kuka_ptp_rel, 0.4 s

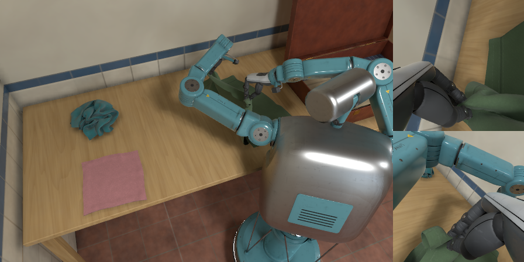R joints 150 -22 -84 82 -77 45 -121, 274 316 259, -14 22 -97, 47 87 14, 0, tips 13 36 124, 21 47 125, 4 47 126. L joints -15 104 42 101 77 -79 21, 519 516 156, -19 30 -94, -98 -12 16, 0, tips 16 -35 125, 21 -49 125, 8 -49 125. Torso joints 155. Base. Camera -622 302 1115, 61 15 -78, 25 -97 0

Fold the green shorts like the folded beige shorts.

R: PTP_REL {A1 -2.56, A2 7.38, A3 -3.85, A4 9.70, A5 -4.86, A6 -6.20, A7 6.77}
L: PTP_REL {A1 -4.41, A2 8.01, A3 -1.31, A4 -0.79, A5 -0.31, A6 0.29, A7 4.14}
